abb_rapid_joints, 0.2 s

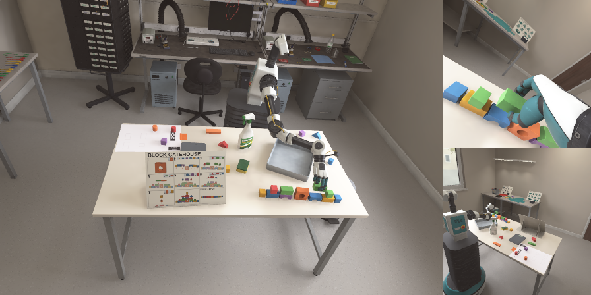R joints 31 64 59 14 -68 61, 398 -830 106, 4 -24 -97, 13 -96 24, 31, tips 15 21 125, 23 68 126, 6 67 126, -10 42 56, -22 42 51. Torso joints 230. Base. Camera -101 -2029 1256, -5 77 -63, 98 14 10
MoveAbsJ [30.9,64.0,58.8,13.5,-67.9,60.7], vmax, fine, tool0;
g_MoveTo 31.4;
Set_thumb [14.9,21.0,124.6];
Set_index [23.3,67.5,125.7];
Set_middle [6.4,67.4,125.5];
Set_ring [-10.3,42.3,55.8];
Set_little [-21.8,41.6,50.7];
Set_torso [230.0];
Set_base [0.0,0.0,0.0];

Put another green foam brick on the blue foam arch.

MoveAbsJ [30.7,63.6,58.5,13.3,-67.4,60.9], vmax, fine, tool0;
g_MoveTo 16.5;
Set_thumb [15.9,33.9,122.4];
Set_index [23.1,62.6,124.0];
Set_middle [6.2,60.9,123.6];
Set_ring [-10.5,42.6,55.6];
Set_little [-21.3,41.6,50.7];
Set_base [0.2,0.1,0.0];
